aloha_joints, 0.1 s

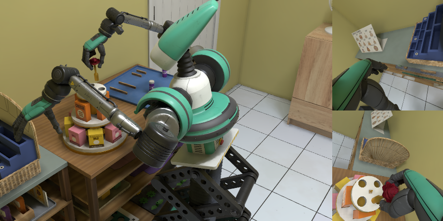R joints 119 32 -72 98 97 -78 19, 492 19 1098, 0 0 -100, 61 79 0, 18, tips 16 30 124, 24 65 125, 6 60 124, -10 43 56, -22 42 51. L joints 73 123 -31 121 95 -82 44, 360 491 1089, -1 0 -100, -81 -59 1, 96, tips 15 12 123, 21 -106 124, 4 -106 125, -13 -107 122, -28 -104 102. Torso joints 165. Base. Camera -412 1175 1753, 38 -77 -52, -89 -45 2
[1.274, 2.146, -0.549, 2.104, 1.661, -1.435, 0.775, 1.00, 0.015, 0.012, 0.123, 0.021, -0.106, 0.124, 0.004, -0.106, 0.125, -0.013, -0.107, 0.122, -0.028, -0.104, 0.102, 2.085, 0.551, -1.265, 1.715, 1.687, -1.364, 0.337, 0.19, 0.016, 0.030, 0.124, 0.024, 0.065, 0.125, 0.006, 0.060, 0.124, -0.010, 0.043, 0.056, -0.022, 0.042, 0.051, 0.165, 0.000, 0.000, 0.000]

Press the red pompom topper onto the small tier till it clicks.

[1.275, 2.147, -0.549, 2.106, 1.662, -1.436, 0.776, 1.00, 0.015, 0.012, 0.123, 0.021, -0.106, 0.124, 0.004, -0.106, 0.125, -0.013, -0.107, 0.122, -0.028, -0.104, 0.102, 2.082, 0.457, -1.281, 1.624, 1.663, -1.340, 0.316, 0.03, 0.018, 0.038, 0.122, 0.023, 0.058, 0.123, 0.006, 0.060, 0.124, -0.010, 0.043, 0.055, -0.022, 0.042, 0.051, 0.165, 0.000, 0.000, 0.000]
